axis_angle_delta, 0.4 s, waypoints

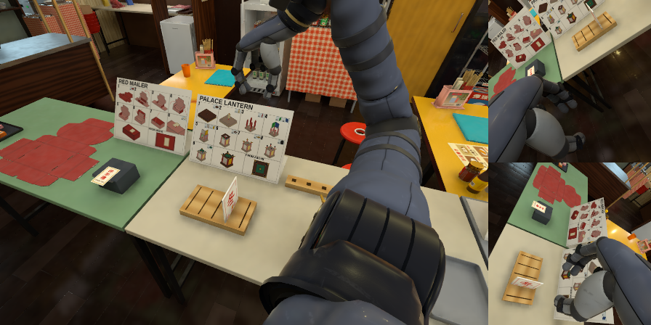R 339 -448 513, 0 0 -100, 100 -1 0, 37, tips 15 20 124, 24 73 125, 6 73 125, -10 40 66, -22 39 60. L 441 128 322, 0 0 -100, -35 94 0, 38, tips 15 -20 124, 24 -73 126, 6 -73 125, -10 -40 66, -22 -39 60. Base. Head -55 41. Camera 99 -68 713, 43 -61 -66, -82 -58 0

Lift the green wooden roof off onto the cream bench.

right position: -0.1 0.0 0.0; rotation: 0.05 -0.03 -1.00 0.5; gripper: 3.7; thumb: 0.0 -0.1 0.0; index: 0.0 -0.1 0.0; middle: 0.0 0.0 0.0; ring: 0.0 0.0 0.1; little: 0.0 0.0 0.0
left position: -0.1 -0.1 0.1; gripper: 3.7; thumb: 0.0 0.1 0.0; index: 0.0 0.1 0.0; middle: 0.0 0.0 0.0; ring: 0.0 0.0 0.0; little: 0.0 0.0 0.0
base: 0.0 0.0 -13.4
